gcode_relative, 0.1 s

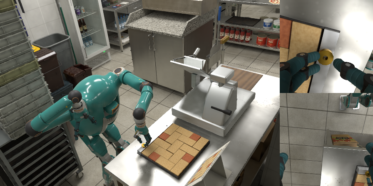R 271 -359 262, 0 0 -100, 0 100 0, 126, tips 0 -75 146, 12 74 147, -12 74 147. L 510 -143 68, 0 0 -100, -100 -3 0, 21, tips 0 20 145, 12 -19 146, -12 -18 146. Base. Camera 1203 -1008 1190, -51 66 -56, 83 54 -12

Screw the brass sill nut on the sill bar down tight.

T2 G91 G1 X-5.8 Y17.6 Z7.6 A0.0 B-0.1 C4.3 S34.5
T2 M100 (thumb) 0.0 5.5 -0.4
T2 M100 (index) 0.0 -5.7 -0.3
T2 M100 (middle) 0.0 -6.6 -0.3
